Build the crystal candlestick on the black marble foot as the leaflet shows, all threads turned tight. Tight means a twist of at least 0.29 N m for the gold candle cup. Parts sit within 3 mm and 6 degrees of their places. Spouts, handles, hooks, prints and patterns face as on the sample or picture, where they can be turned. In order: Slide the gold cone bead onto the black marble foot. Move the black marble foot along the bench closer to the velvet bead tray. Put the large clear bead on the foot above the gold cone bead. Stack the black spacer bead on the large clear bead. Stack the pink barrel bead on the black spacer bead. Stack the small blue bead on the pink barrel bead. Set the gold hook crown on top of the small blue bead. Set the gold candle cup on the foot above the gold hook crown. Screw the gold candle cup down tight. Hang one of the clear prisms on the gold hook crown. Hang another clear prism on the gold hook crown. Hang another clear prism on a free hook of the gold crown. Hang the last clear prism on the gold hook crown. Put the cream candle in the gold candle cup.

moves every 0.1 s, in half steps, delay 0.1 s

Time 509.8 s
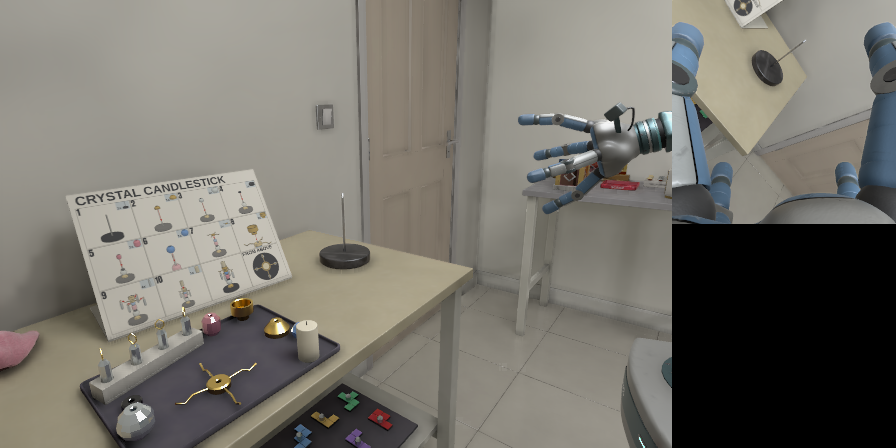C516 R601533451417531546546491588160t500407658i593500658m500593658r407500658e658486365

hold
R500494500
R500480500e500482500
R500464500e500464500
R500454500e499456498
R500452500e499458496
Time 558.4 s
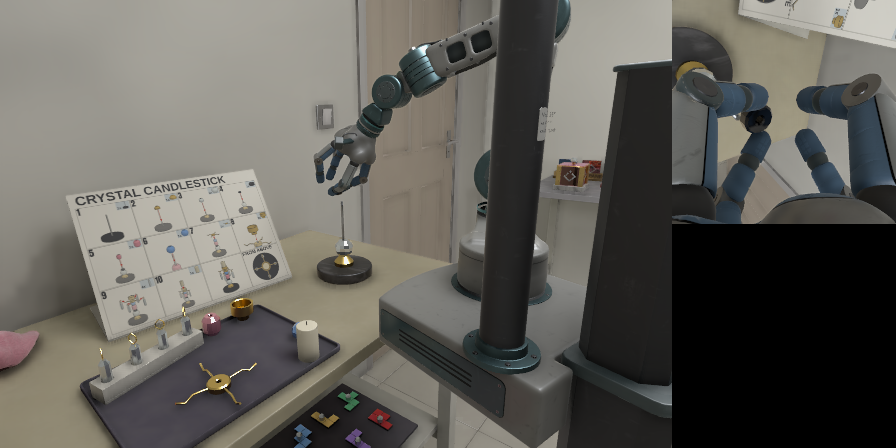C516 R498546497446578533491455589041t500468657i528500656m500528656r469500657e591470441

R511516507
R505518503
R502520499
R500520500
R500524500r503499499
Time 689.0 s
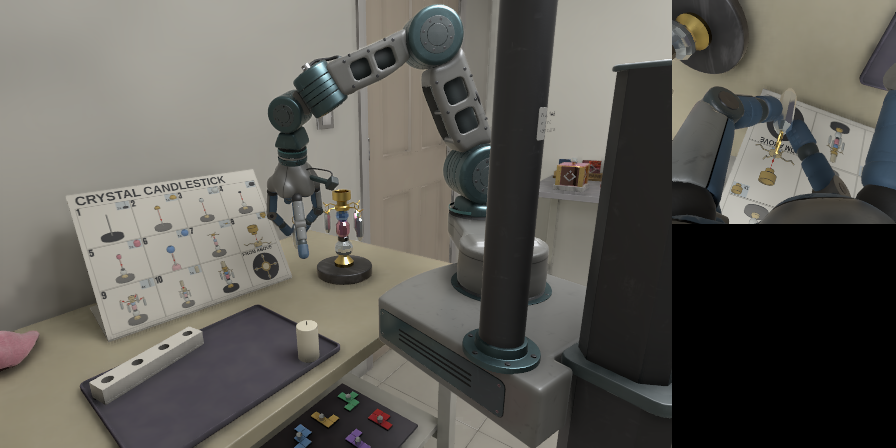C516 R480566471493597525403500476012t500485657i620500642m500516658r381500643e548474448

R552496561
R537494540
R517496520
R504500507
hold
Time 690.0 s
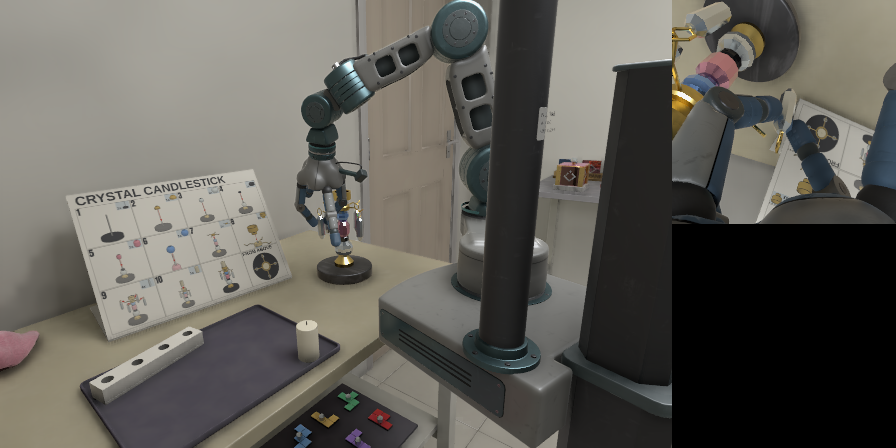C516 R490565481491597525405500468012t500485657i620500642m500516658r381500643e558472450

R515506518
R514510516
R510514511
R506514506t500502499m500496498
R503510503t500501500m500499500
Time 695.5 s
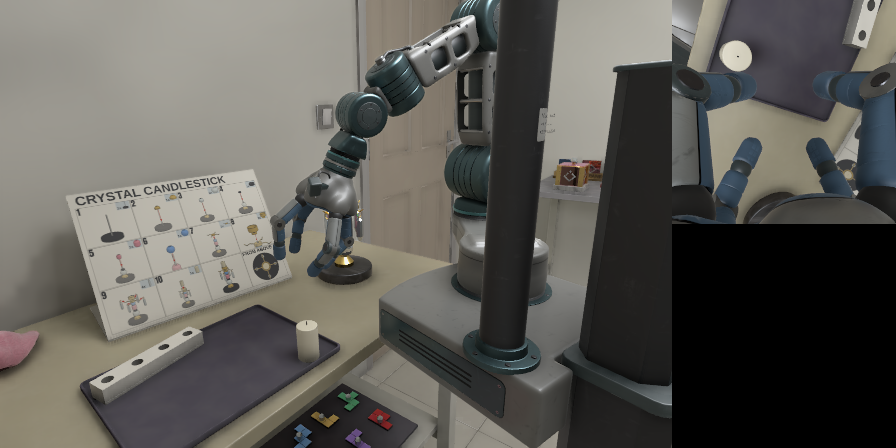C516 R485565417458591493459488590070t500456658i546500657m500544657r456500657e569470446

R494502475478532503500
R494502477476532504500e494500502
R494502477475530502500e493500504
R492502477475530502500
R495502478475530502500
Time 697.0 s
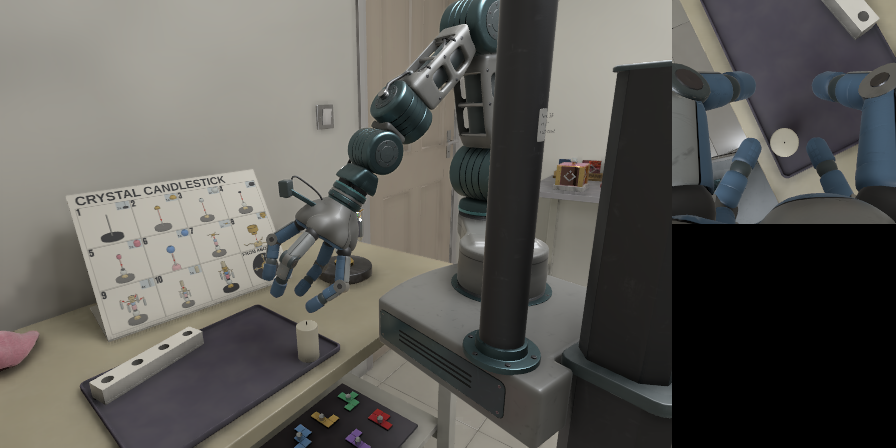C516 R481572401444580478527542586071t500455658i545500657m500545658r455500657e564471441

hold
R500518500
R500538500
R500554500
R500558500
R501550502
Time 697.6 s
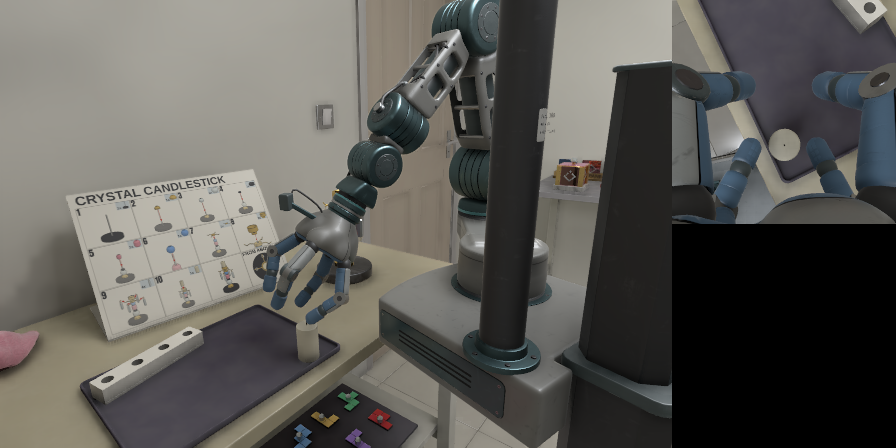C516 R480579401445580478527542586071t500455658i545500657m500545658r455500657e559472438

R501538502
R502528499
R502524499t500506500i495500500m500494500r506500500
R503516501t500512500i489500500m500488500r512500500
R505510503i489500500
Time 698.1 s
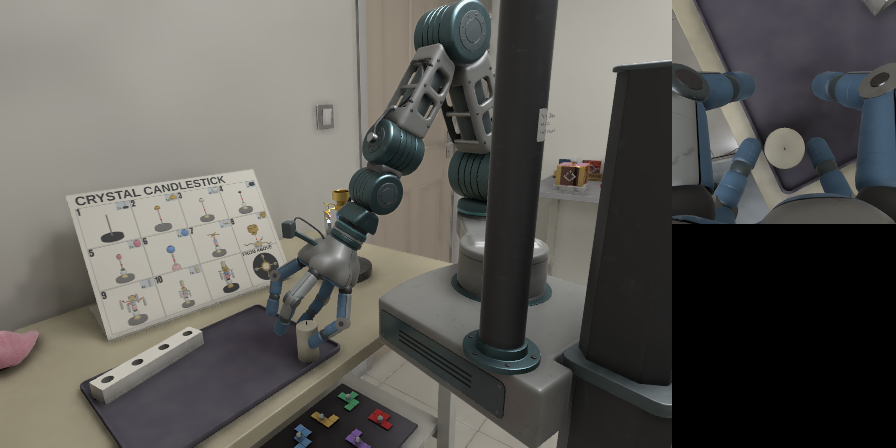C516 R481589401444580478527542586069t500456658i544500657m500544658r456500657e551476434

R505506503t500503499i495500499m500494499r505500499
R505506503t500500499i497500499m500496498r503500499
hold
hold
R503496501
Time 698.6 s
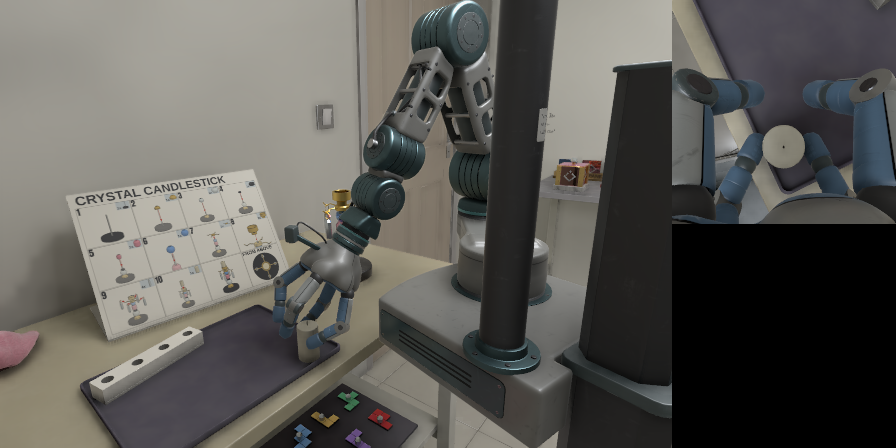C516 R481590402444580478527542586053t500464657i535500656m500536657r463500657e550476433

R503486501
R503460501501506497500
R502434506501512497500r503500499
R504416524501518496500
R508412548501526496500
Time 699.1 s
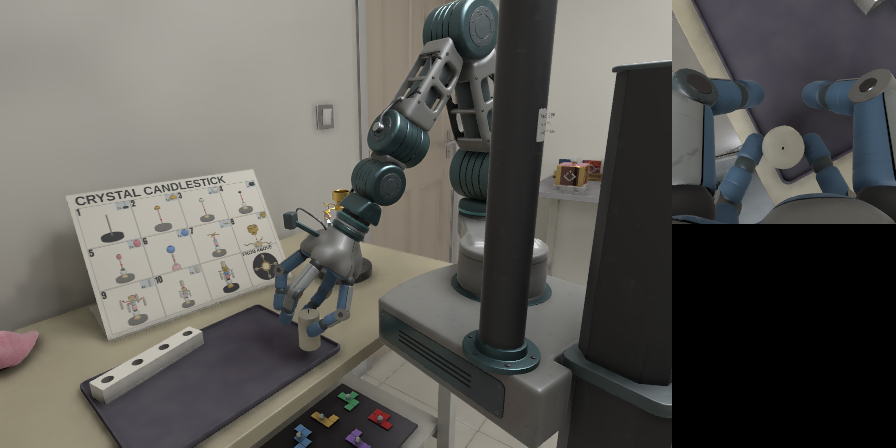C516 R482583403445581481531541585053t500464657i535500656m500537657r463500657e557473436

R511420572501530496500
R515434588501528496500
R515444596501528496500
R514448599501528496500
R516448600501528497500
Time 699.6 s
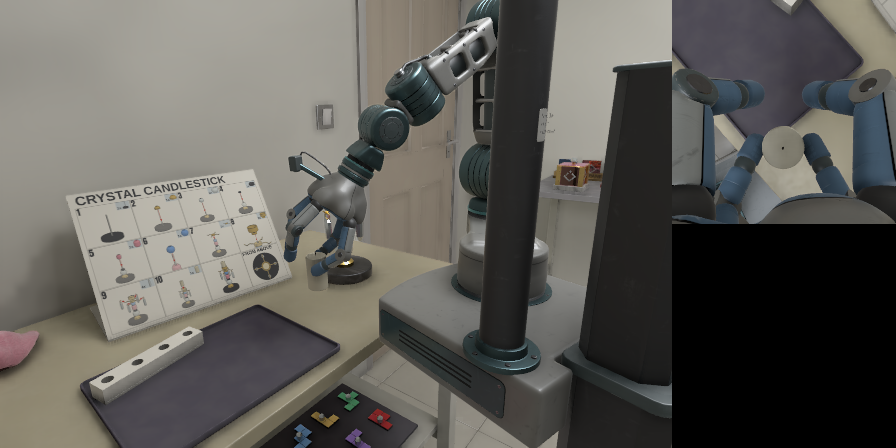C516 R485563422445583494552540575053t500464657i535500656m500536657r463500657e578470446

R516448600502528499500
R516450600502526499500
R514450599502524499500
R514450599502524499500
R516450600503526501500
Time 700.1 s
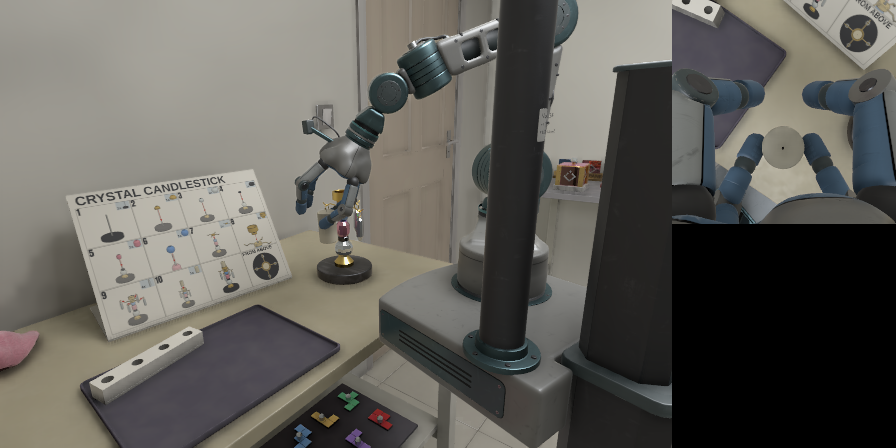C516 R490550448446584508569539561053t500464657i535500656m500536657r463500657e593470445

R516450600503528503500
R516450598501528504500
R516452598501528504500
R516454600503526503500
R516464600503524503500
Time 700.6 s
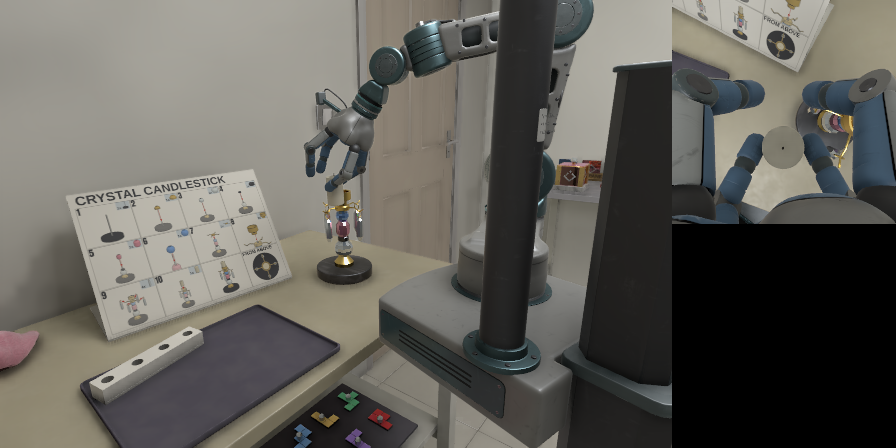C516 R495535478448582523582540541053t500464657i535500656m500537657r463500657e596470440

R515474596501520504500
R513486576501514504500
R509494554
R504498526503502501500
R501500508
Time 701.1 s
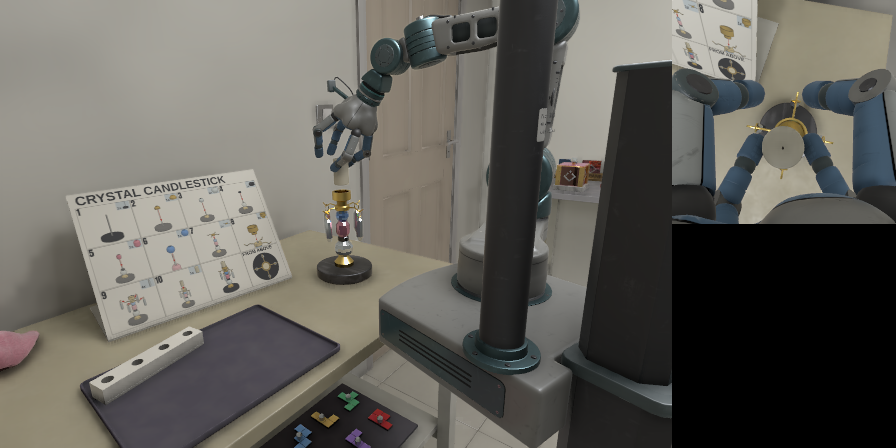C516 R499530497450581530585542531053t500464657i535500656m500536657r463500657e593470440

hold
hold
R500500500
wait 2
R499506503
R499510503
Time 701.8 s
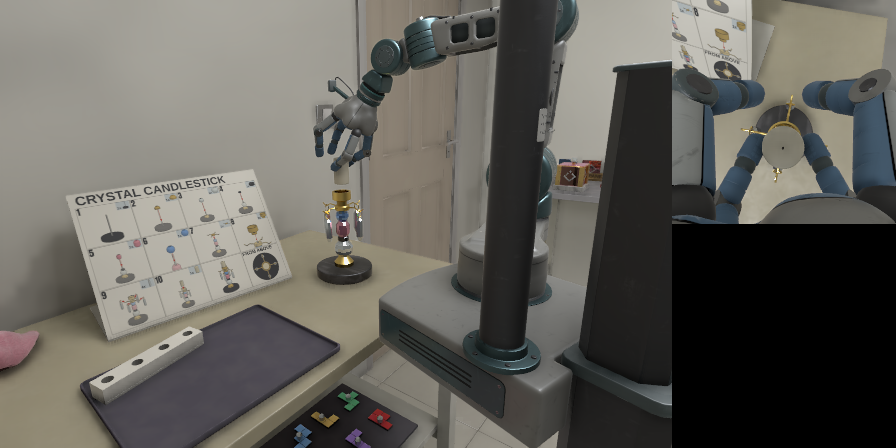C516 R499531498449580531585542531053t500464657i535500656m500536657r463500657e592470440

R499514503
R500516500
R500518500
R500520500
R500522500
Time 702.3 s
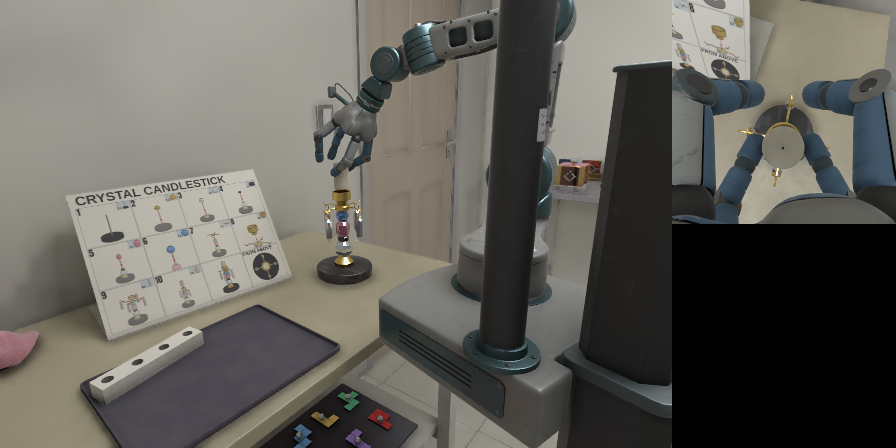C516 R498535499449580531585542531053t500464657i535500656m500536657r463500657e591470441

R500522500
R500520500
R500516500
R500506500t500498501i503500501m500500499r501500500
Rt500494501i507500501m500505501r496500500
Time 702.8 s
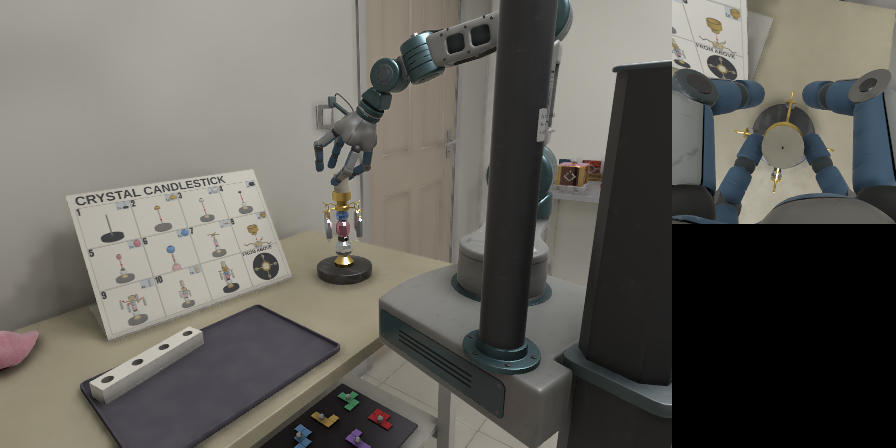C516 R498540499449580531585542531053t500464657i535500656m500536657r462500657e591469441

R500498500t500492501i509500501m500508501r493500500
R500498500t500493500i508500501m500507501r493500500
Rm500505500
Rm500502500r498500500
R500496500i501500500
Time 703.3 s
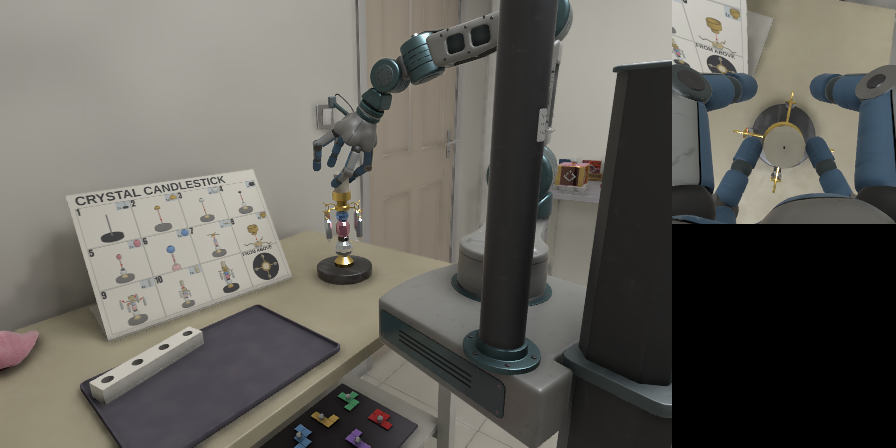C516 R498540499449580531585542531069t500456657i543500658m500544658r456500657e591469441

R504482499
R509466495
R527448485
R547442472
R568448458
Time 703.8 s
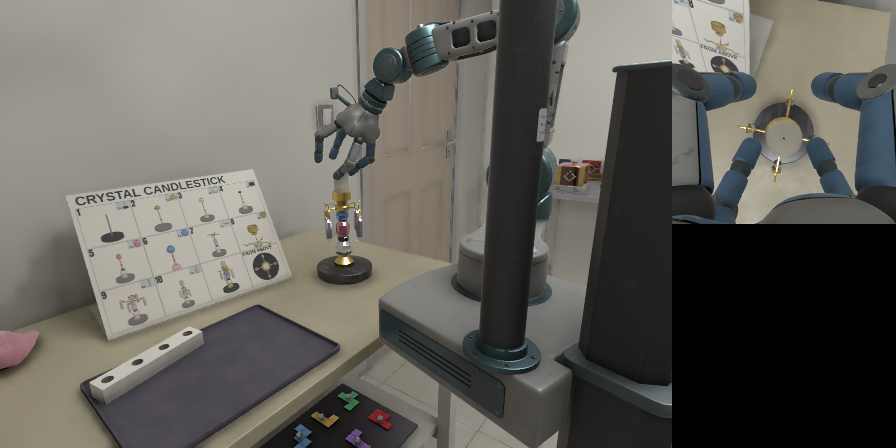C516 R501533497449580531585542531070t500456657i544500658m500544658r455500657e594470439

R580460450
R584470449e578512442
R577476453
R561482461
R540490474
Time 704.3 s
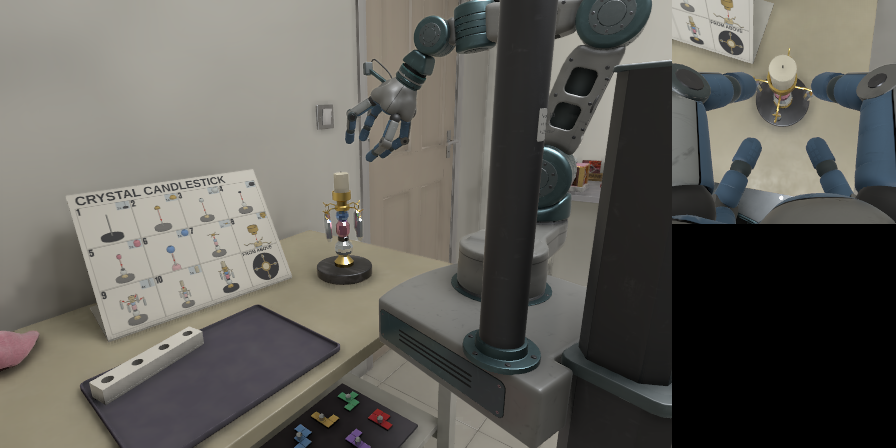C516 R521522485449580532585542531070t500456657i544500658m500544658r455500657e614473425

R520496489
hold
hold
hold
hold
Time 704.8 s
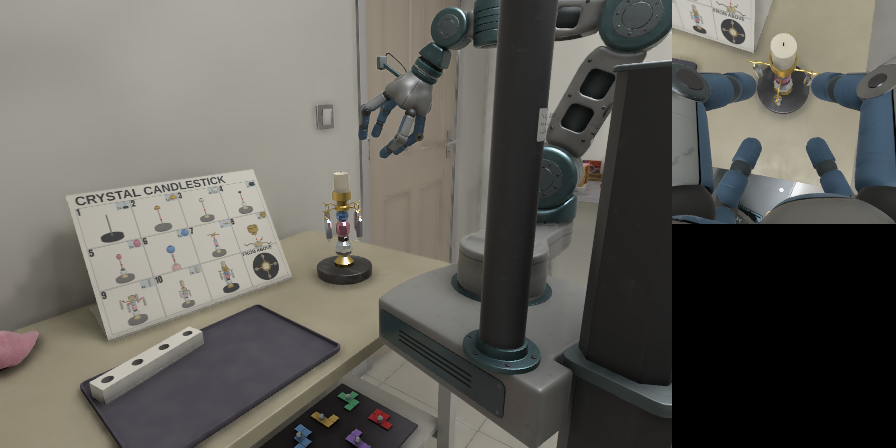C516 R526521482449580531585542531070t500456657i544500658m500544658r455500657e618475421

hold
hold
hold
hold
hold
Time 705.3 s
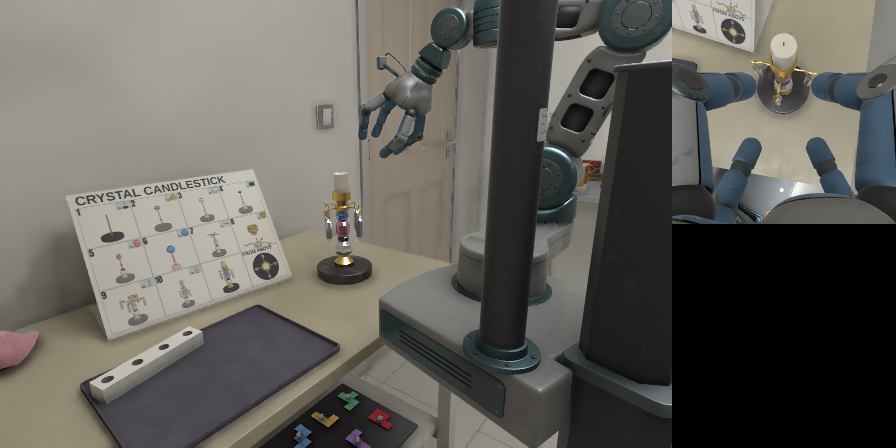C516 R526521482449580531585542531070t500456657i544500658m500544658r455500657e618475421

hold
hold
hold
hold
hold
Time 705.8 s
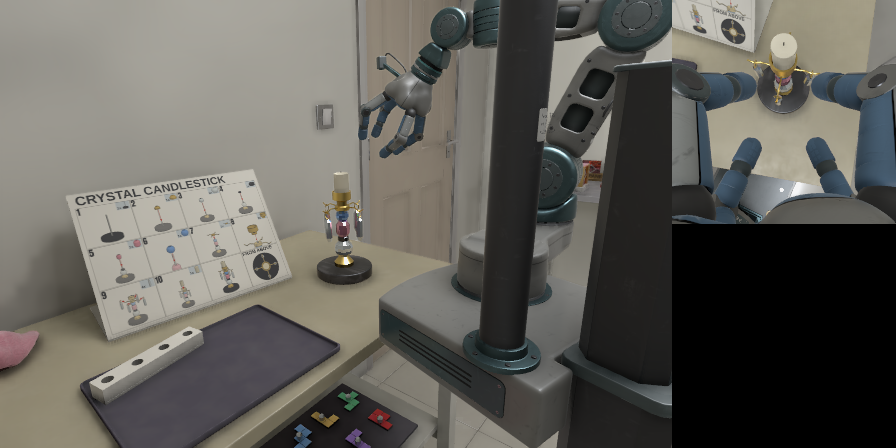C516 R526521482449580531585542531070t500456657i544500658m500544658r455500657e618475421

done
